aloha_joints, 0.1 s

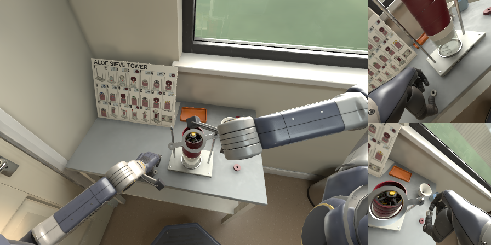R joints 39 98 -99 133 59 -100 125, 367 -165 225, 0 0 -100, 86 -50 0, 5, tips 18 33 106, 18 61 108, 6 45 64, -10 42 58, -21 41 52. L joints 78 35 -123 111 11 -57 31, 384 92 20, 0 0 -100, -90 43 0, 16, tips 17 -25 106, 17 -69 108, 6 -44 74, -10 -40 66, -22 -39 60. Torso joints 609. Base. Head -5 52. Camera 108 -7 684, 62 -6 -78, -9 -100 0
[1.357, 0.617, -2.143, 1.934, 0.197, -0.992, 0.532, 0.16, 0.017, -0.025, 0.106, 0.017, -0.069, 0.108, 0.006, -0.044, 0.074, -0.010, -0.040, 0.066, -0.022, -0.039, 0.060, 0.682, 1.707, -1.725, 2.329, 1.032, -1.740, 2.173, 0.05, 0.018, 0.033, 0.106, 0.018, 0.061, 0.108, 0.006, 0.045, 0.064, -0.010, 0.042, 0.058, -0.021, 0.041, 0.052, 0.609, 0.000, 0.000, 0.000, -0.089, 0.900]

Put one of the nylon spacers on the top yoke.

[1.355, 0.617, -2.137, 1.939, 0.200, -0.999, 0.530, 0.16, 0.017, -0.025, 0.106, 0.017, -0.068, 0.107, 0.007, -0.044, 0.074, -0.010, -0.040, 0.065, -0.021, -0.039, 0.060, 0.645, 1.787, -1.635, 2.251, 1.153, -1.730, 2.121, 0.00, 0.018, 0.035, 0.105, 0.019, 0.056, 0.106, 0.006, 0.045, 0.065, -0.010, 0.042, 0.058, -0.021, 0.041, 0.052, 0.607, 0.000, 0.000, 0.000, -0.089, 0.900]
